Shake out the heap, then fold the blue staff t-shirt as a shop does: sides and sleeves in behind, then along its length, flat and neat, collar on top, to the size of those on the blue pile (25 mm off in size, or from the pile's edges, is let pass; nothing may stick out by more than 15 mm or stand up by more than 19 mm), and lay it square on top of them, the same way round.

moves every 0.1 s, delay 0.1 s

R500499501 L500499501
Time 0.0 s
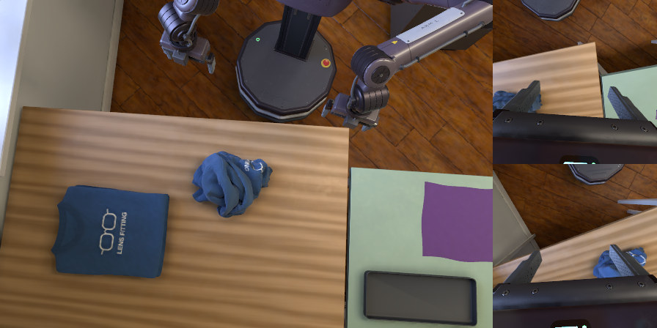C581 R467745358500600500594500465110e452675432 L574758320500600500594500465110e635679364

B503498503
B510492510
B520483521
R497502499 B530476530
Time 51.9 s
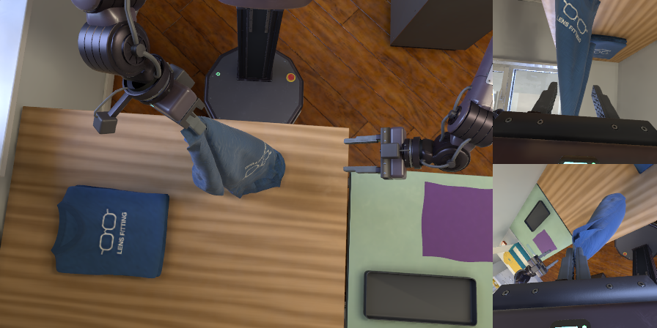C581 R483659291537589473427546551003e412616370 L562716288414550506494501400055e640661362

R501485502491487505500e504496500 L499504503500500504500
R502486503491487504500e502499498 L499505503500499503500
R501487502491487504500e502498500 L499505503500499503500
R500486502491487505500e504496502 L499505503500500503500
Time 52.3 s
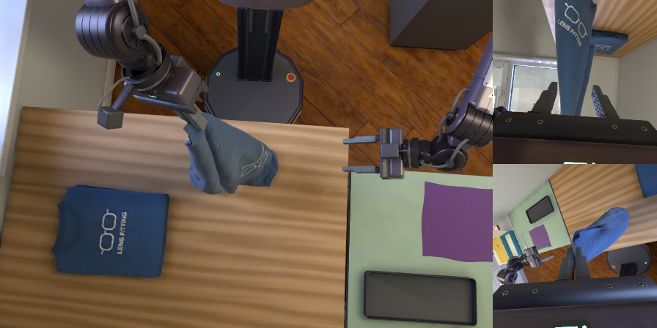C581 R484652291537587469416546529003e413614372 L562718288411545505495500400055e641663363

R501485502491487505500 L498505503500500503500
R502485502491487504500 L498506503500500503500
R501486503491487504500e501500498 L499505503500500503500
R501485503491487505500e501500498 L499505503500500503500
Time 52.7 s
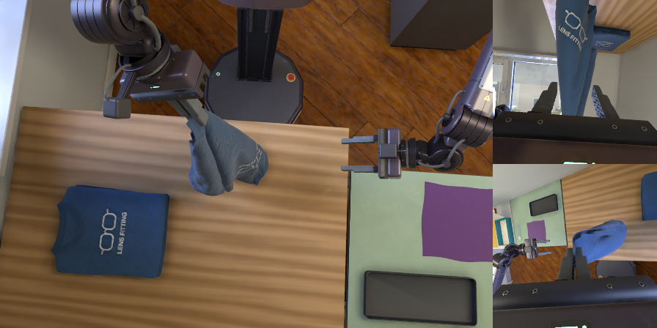C581 R485647291537586465410542508003e414612374 L561720289409541505494500400055e641665363

R501485502491487505500 L499505502500500503500
R501485503491487504500 L499506502500500503500
R501485503491487504500 L499505503500500503500
R501484503491486503500 L499505503500500503500
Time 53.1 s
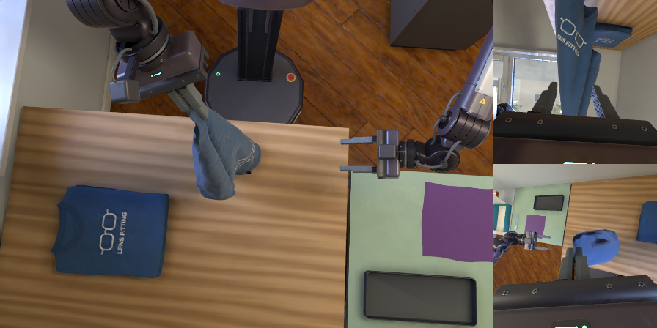C581 R486641291539583461408535484003e414612375 L561723289407537505494500400055e641666363

R501484503491486502500e498503496 L499504503500500503500
R501484503492486501500 L498505503500500503500
R501484502492486500500 L498505502500500503500
R501484503492485500500 L498505502500500503500
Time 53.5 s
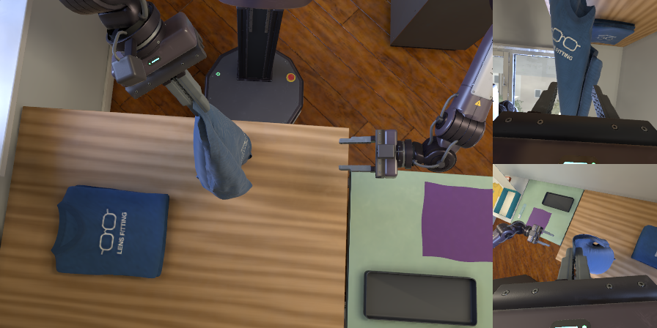C581 R487634292544580459413528460003e413612375 L561726290405532506494500400055e641668363

R501484504492485500500 L498505503500500503500
R502483505492486500500e499504494 L498505503500500504500
R502483505492486500500e500503493 L499505503500500504500
R502484504492485500500 L499506502501500503500
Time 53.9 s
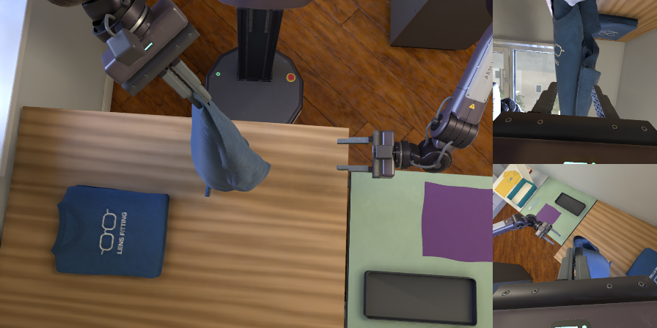C581 R488627293553575460424521438003e412614375 L561728290404527506494500400055e640670362

R502483504492485500500 L498506502500500503500
R501483504492486500500 L497506503500500503500
R501484505492486500500 L498506503500499503500
R502483506492485500500 L498506503500499503500
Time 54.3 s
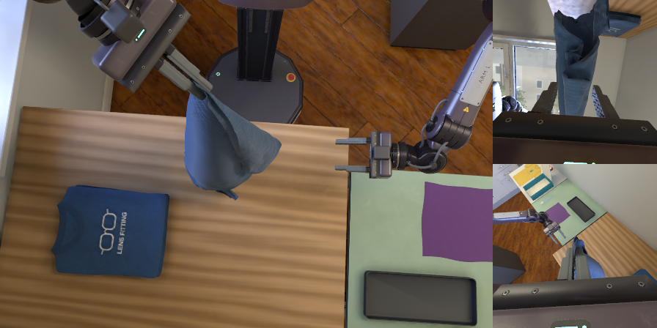C581 R490620293561571465440512421003e412614375 L560731291403522506494500400055e640673361

R502483506492485500500 L498506503500500503500
R501483505492486500500 L497506503500500504500
R500484505492486500500 L498506502500500504500
R501483505492486501500 L498507502500500503500
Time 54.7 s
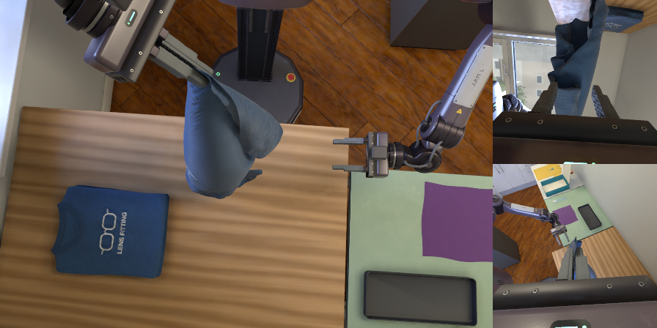C581 R491612295569566472462500407003e413612376 L560735292401516506494500400055e639676361

R501483506492486501500 L497507503500500503500
R501483507492485500500 L498507503500500503500
R501484506492486500500 L498506503500500503500
R500487505494489500500 L498504502500500503500
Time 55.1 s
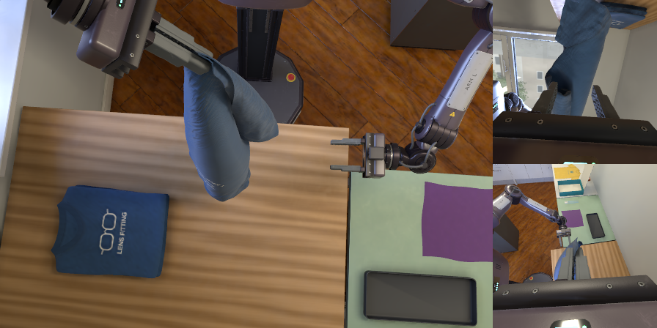C581 R492605297574564480484488402003e417609376 L559738292401511506494500400055e638679360

R499490504496492500500 L498504502
R499494503498496500500
R499498502499499500500
hold
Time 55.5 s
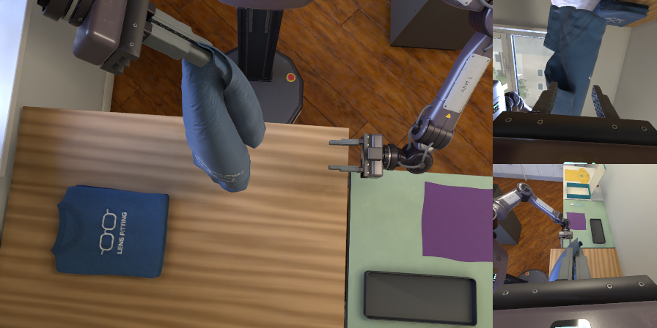C581 R492601298576564484494483402003e420607376 L559740292401509506494500400055e638682359

hold
hold
hold
R498500502
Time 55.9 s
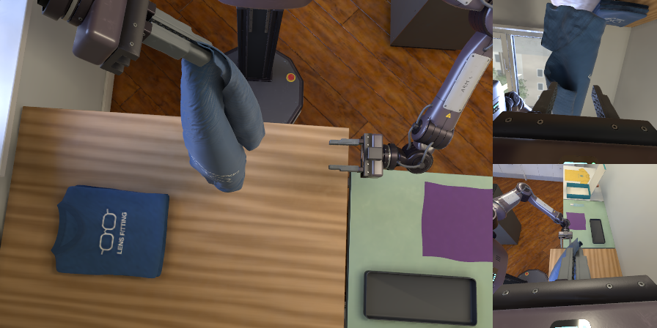C581 R492601298576563484494483402003e420607376 L559740292401509506494500400055e638681359

hold
R498499502
hold
hold
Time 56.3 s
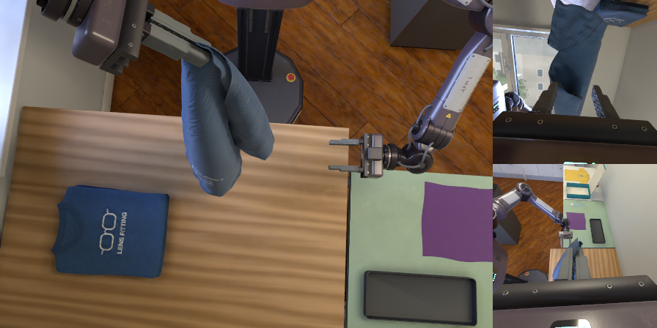C581 R492601298576563484494483402003e420607376 L559740292401509506494500400055e638681359

hold
hold
hold
hold
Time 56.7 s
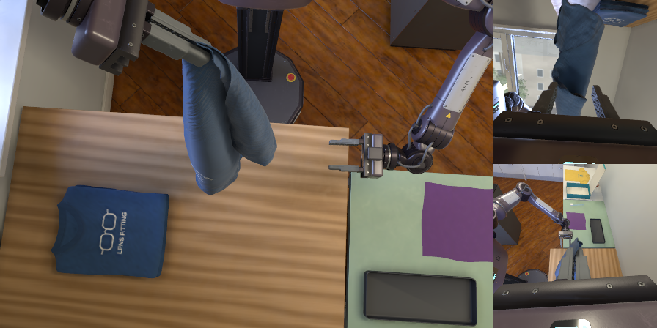C581 R492601298576563484494483402003e420607376 L559740292401509506494500400055e638681359

hold
hold
hold
hold
